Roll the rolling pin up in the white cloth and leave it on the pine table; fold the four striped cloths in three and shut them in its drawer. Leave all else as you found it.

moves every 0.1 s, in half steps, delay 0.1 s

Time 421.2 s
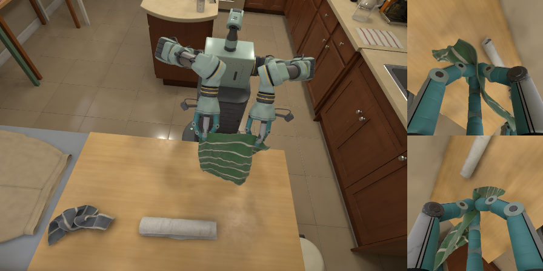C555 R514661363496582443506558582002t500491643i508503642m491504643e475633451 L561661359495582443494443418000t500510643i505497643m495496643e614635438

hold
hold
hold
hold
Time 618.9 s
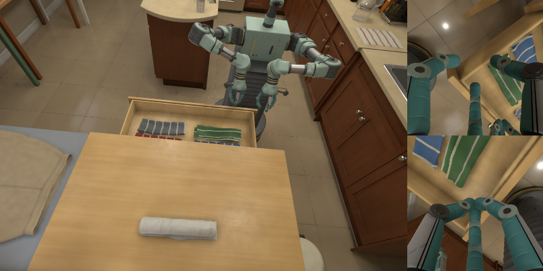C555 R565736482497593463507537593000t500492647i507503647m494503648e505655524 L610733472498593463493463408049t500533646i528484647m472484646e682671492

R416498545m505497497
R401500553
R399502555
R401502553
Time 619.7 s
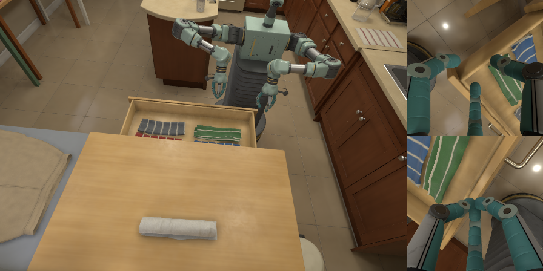C555 R537737496498593463507537592000t500492647i507503647m494503647e479667553 L610733472498593463493463408049t500533646i528484647m472484646e682671492

R416506547e448572605
R416508547
R414510547
R414514547
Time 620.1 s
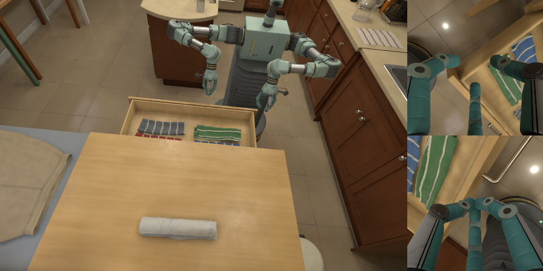C555 R523738503498593463507537592000t500492647i507503647m494503647e471678570 L610733472498593463493463408049t500533646i528484647m472484646e682671492

R416518545
R423520542
R433522537
R448524530
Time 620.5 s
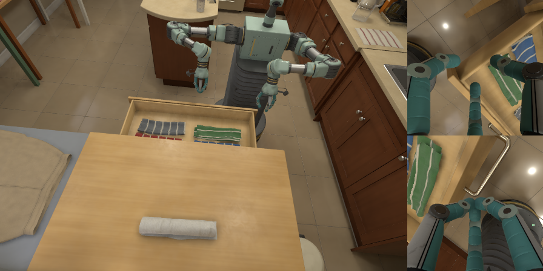C555 R511741509498593463507537592000t500492647i507503647m494503647e469687583 L610733472498593463493463408049t500533646i528484647m472484646e682671492

R463528524
R478532518498500502500
R489536513494500501500
R497544510492500501500
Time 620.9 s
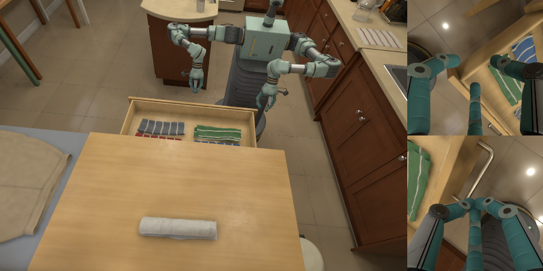C555 R505747512497592462507538592000t500492647i507503647m494503647e469694594 L610733472498593463493463408049t500533646i528484647m472484646e682671492

R501550508492500501500
R501556506492500501500
R503556506490500501500e501500510
R502554504490500501500e499494510
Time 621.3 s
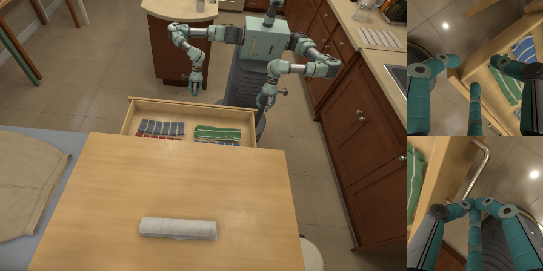C555 R505755513497591458507542590000t500492647i507503647m494503647e469696597 L610733472498593463493463408049t500533646i528484647m472484646e682671492

R502550504490500501500e500490502
R502548504492500501500
R502544502492500501500
R502542500
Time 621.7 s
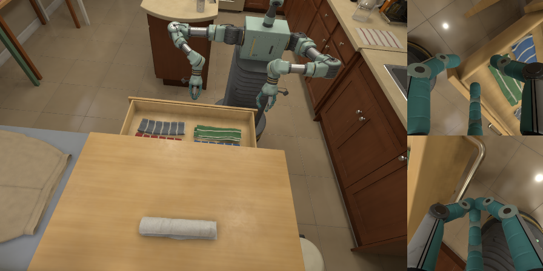C555 R505763513497589454507546588000t500492647i507503647m494503647e469695598 L610733472498593463493463408049t500533646i528484647m472484646e682672492

R502538500494500501500
R502532500494500499500
R502524500
hold
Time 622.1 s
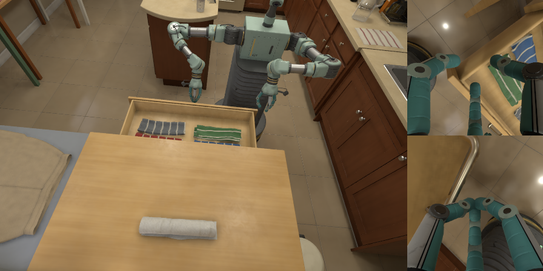C555 R505769513497587451507549587000t500492647i507503647m494503647e469695597 L610733472498593463493463408049t500533646i528484647m472484646e682671492

hold
R502500502
Rt500503498
hold
hold
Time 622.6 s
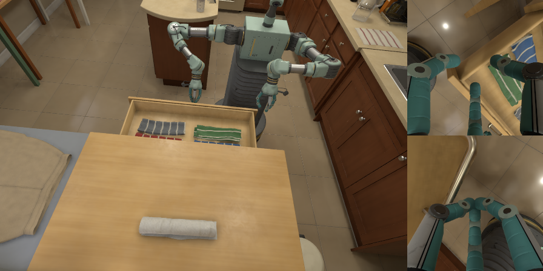C555 R505770513497587450507550587000t500492647i507503647m494503647e469695596 L610733472498593463493463408049t500533646i528484647m472484646e682671492

Rt500504498
hold
R504496500
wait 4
R502496500
R502496498
R501496494
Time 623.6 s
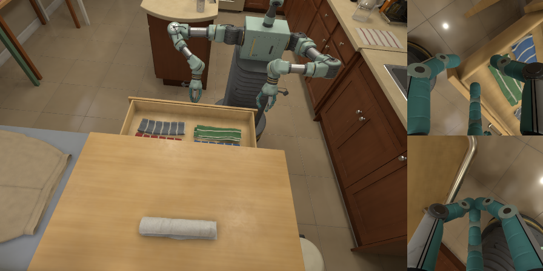C555 R505770512497587450507550587000t500492647i507503647m494503647e469695596 L610733472498593463493463408049t500533646i528484647m472484646e682672492

R501496490
R500496486
R500498484
R500498482
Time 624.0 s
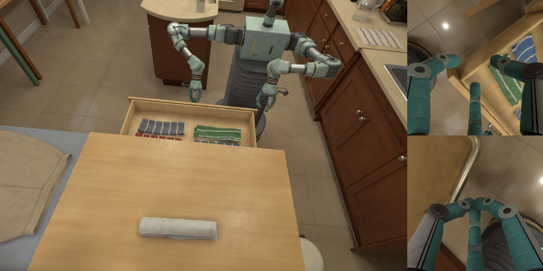C555 R505770511497587450507550587000t500492647i507503647m494503647e469695594 L610733472498593463493463408049t500533646i528484647m472484646e682672492

R500498478
R501496476
R499496474
R500496468t500510494i485490489m515491489
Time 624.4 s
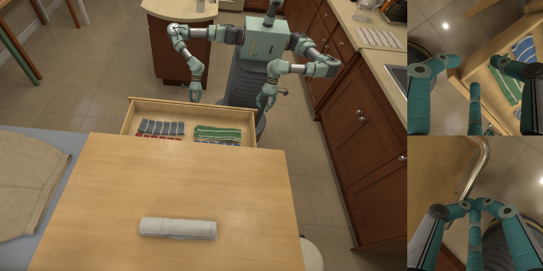C555 R505770508497587451507549587000t500494645i507504647m494505648e468694590 L610733472498593463493462408049t500533646i528484647m472484646e682671492

R498496462498500502500t500517489i475484478m526484478
R497498453t500519486i470481471m530481471
R496498447t500517487i471481472m529481472
R496498443i472481473m528481473
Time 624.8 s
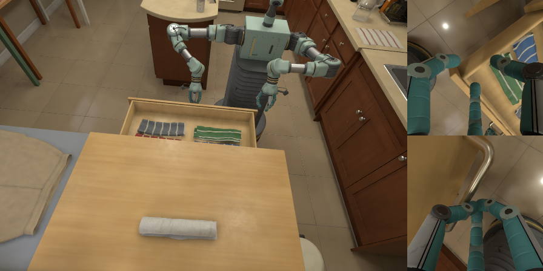C555 R505770504497587451507550587000t500499642i505506647m495507647e468693585 L610733472498593463493462408049t500533646i528484647m472484646e682672492

R495498439t500512490i475483477m525483477
R495496437
R495496433t500513488i473482474m527482474
R495496433i474482475
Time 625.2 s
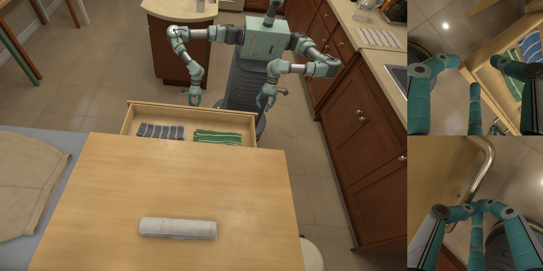C555 R504770496496587450507550587000t500500641i505507646m495507646e469692577 L610733472498593463493462408049t500533646i528484647m472484646e682672492

R496496431t500512489i474483475m526483475
R496496431t500511490i475483476
R494494429m525483476
R494494427t500510491i476483477m524483477
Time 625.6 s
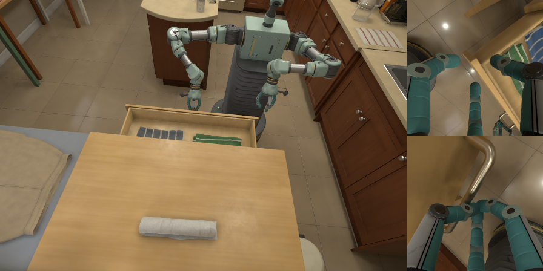C555 R503771489496587451507550587000t500500639i505507645m495507645e470691571 L610733472498593463493462408049t500533646i528484647m472484646e682672492

R493494423t500510491
R493494421i477483477m523483477
R493492423t500509491 L502498500
R495492439i477483478
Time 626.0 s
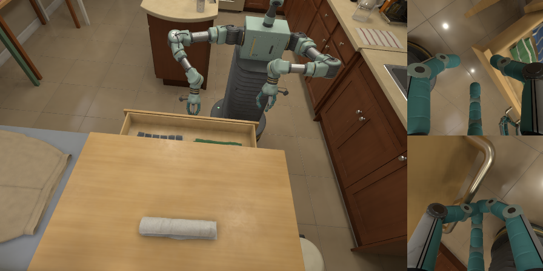C555 R503771479497587451507549587000t500499638i505506644m495506644e472690563 L610733472498593462493462408049t500533646i528484647m472484646e682672492

hold
Ri477484479m523484479
hold
hold
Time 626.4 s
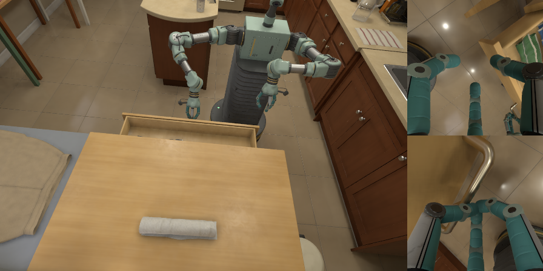C555 R502771473496587451507549587000t500498638i506505643m495505643e474690558 L610733472498593463493462408049t500533646i528484647m472484646e682671492

R498494468i477484479
R496494447
R494494427i478483479
R493494419
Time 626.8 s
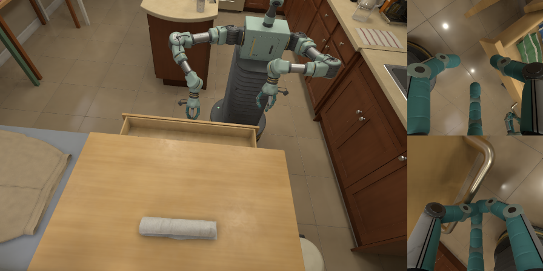C555 R502771471496587451507550587000t500498637i506505643m495506643e474690556 L610733472498593462493462408049t500533646i528484647m472484646e682671492

R491494417
R491494418496500502500
R491494420
R491494422i477484479
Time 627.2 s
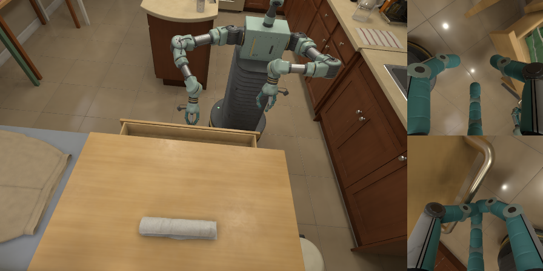C555 R501771458496587450507550586000t500498637i506505643m495505643e479690546 L611733472498593463493462408049t500533646i528484647m472484646e682672492

R490494424e533500441
R492494429498500500500e535500442
R491494433
R493494437
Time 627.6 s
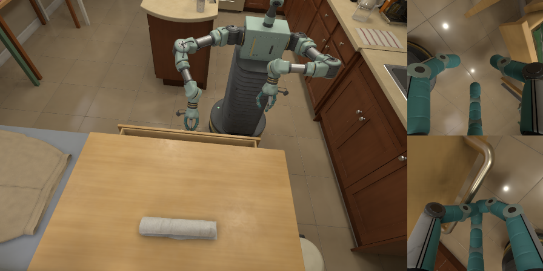C555 R500771448496586449507551586000t500498637i506505643m495505643e483690538 L610733472498593462493462408049t500533646i528484647m472484646e682671492

R493494441
R494494445
R494494449m522484479
R495494453i478483479
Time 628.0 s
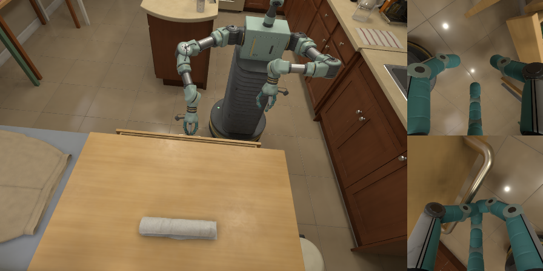C555 R500771440497586449507551586000t500498637i506505643m495505643e488691532 L610733472498593462493462408049t500533646i528484647m472484646e682671492

R495494457i478484479m522483479
R495496459m522484479
R494496461
R496496463i477484480m523484480
